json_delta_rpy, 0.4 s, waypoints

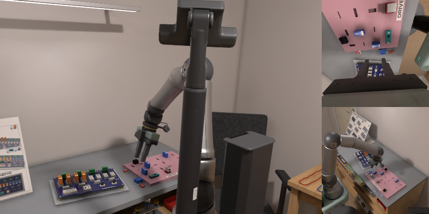R 432 -59 96, 2 33 -95, -100 2 -1, 37. Base. Camera -530 623 625, 75 -61 -25, -62 -78 4

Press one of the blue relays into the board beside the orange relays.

{"arm": {"position": {"x": -7.1, "y": -20.9, "z": -33.6}, "rotation": {"roll": -3.1, "pitch": 0.4, "yaw": 1.3}}, "base": {"forward": 0.0, "left": -0.2, "turn_left": 0.0}}
